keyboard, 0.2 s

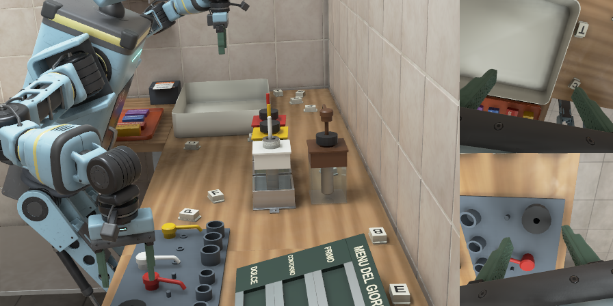R -221 592 1037, 0 100 1, -98 0 -19, 72. L -49 392 2197, 0 100 0, -4 0 -100, 110. Base. Camera 684, -2 33 94, 100 6 0

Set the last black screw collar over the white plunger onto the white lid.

R> a1 f2 s4 q1
